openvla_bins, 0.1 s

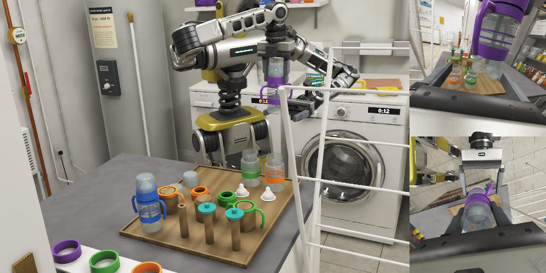R 233 -191 1389, 7 93 35, 84 14 -53, 57. L 256 -72 1429, -70 31 -64, -71 -20 68, 110. Base. Camera 655, -8 -93 -36

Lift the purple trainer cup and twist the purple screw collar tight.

133 133 131 128 121 125 108 128 128 128 128 128 128 255 128 128 128
